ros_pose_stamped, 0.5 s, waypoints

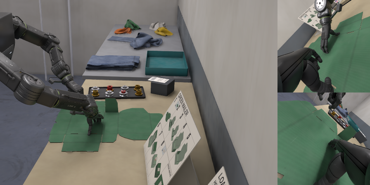R 515 -74 -3, 2 2 -100, 14 99 2, 81, tips 12 -32 88, 17 110 90, 3 112 90, -11 111 88, -26 106 69. L 420 85 69, 11 -8 -99, -80 58 -14, 29, tips 14 -11 91, 13 -68 92, 5 -37 62, -8 -34 56, -17 -33 50. Base. Camera 677 -1642 787, 4 93 -36, 100 -3 2
right_pose: {position: {x: 0.5151, y: -0.0735, z: -0.0031}, orientation: {x: 0.070, y: 0.997, z: 0.011, w: 0.007}}
right_gripper: {position: 0.0806}
right_thumb: {thumb_x: 0.0125, thumb_y: -0.0317, thumb_z: 0.0883}
right_index: {index_x: 0.0173, index_y: 0.1104, index_z: 0.0896}
right_middle: {middle_x: 0.0031, middle_y: 0.1115, middle_z: 0.0901}
right_ring: {ring_x: -0.0107, ring_y: 0.1112, ring_z: 0.0878}
right_little: {little_x: -0.0260, little_y: 0.1057, little_z: 0.0692}
left_pose: {position: {x: 0.4205, y: 0.0850, z: 0.0688}, orientation: {x: -0.452, y: 0.889, z: -0.062, w: 0.033}}
left_gripper: {position: 0.0292}
left_thumb: {thumb_x: 0.0135, thumb_y: -0.0107, thumb_z: 0.0905}
left_index: {index_x: 0.0132, index_y: -0.0681, index_z: 0.0918}
left_middle: {middle_x: 0.0051, middle_y: -0.0369, middle_z: 0.0624}
left_ring: {ring_x: -0.0082, ring_y: -0.0343, ring_z: 0.0556}
left_little: {little_x: -0.0174, little_y: -0.0328, little_z: 0.0501}
base: {forward: 0.0000, left: 0.0000, turn_left: 0.000}

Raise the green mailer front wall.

right_pose: {position: {x: 0.5133, y: -0.0759, z: -0.0157}, orientation: {x: 0.070, y: 0.998, z: -0.001, w: -0.001}}
right_thumb: {thumb_x: 0.0118, thumb_y: -0.0253, thumb_z: 0.0938}
right_index: {index_x: 0.0172, index_y: 0.1103, index_z: 0.0896}
right_middle: {middle_x: 0.0030, middle_y: 0.0910, middle_z: 0.0991}
right_ring: {ring_x: -0.0106, ring_y: 0.1106, ring_z: 0.0876}
right_little: {little_x: -0.0257, little_y: 0.1058, little_z: 0.0691}
left_pose: {position: {x: 0.3358, y: 0.0515, z: 0.0137}, orientation: {x: -0.497, y: 0.860, z: -0.102, w: 0.058}}
left_gripper: {position: 0.0291}
left_thumb: {thumb_x: 0.0127, thumb_y: -0.0106, thumb_z: 0.0903}
left_index: {index_x: 0.0130, index_y: -0.0680, index_z: 0.0912}
left_middle: {middle_x: 0.0051, middle_y: -0.0369, middle_z: 0.0617}
left_ring: {ring_x: -0.0083, ring_y: -0.0334, ring_z: 0.0554}
left_little: {little_x: -0.0171, little_y: -0.0328, little_z: 0.0502}
base: {forward: 0.0002, left: -0.0002, turn_left: 0.000}
